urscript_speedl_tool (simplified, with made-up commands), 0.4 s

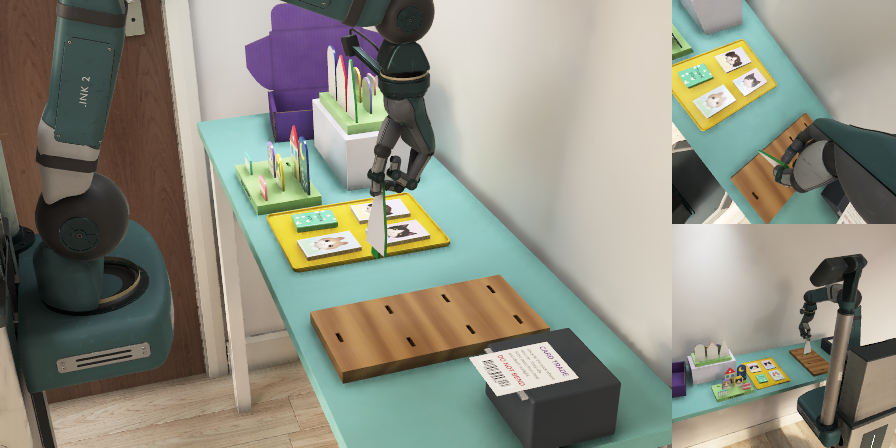R 36 522 1122, -53 80 -26, 72 60 35, 0, tips 15 47 121, 18 60 109, 6 44 74. Base. Camera 714, -2 45 89, 100 4 0

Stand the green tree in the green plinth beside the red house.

speedl(in_tool([0.239, -0.030, -0.119, 0.01, -0.83, -1.11]), a=5)
rq_move(255)
set_thumb([0.000, 0.000, 0.000])
set_index([0.000, 0.000, 0.000])
set_middle([0.000, 0.000, 0.000])
set_base([0.000, 0.000, 0.000])
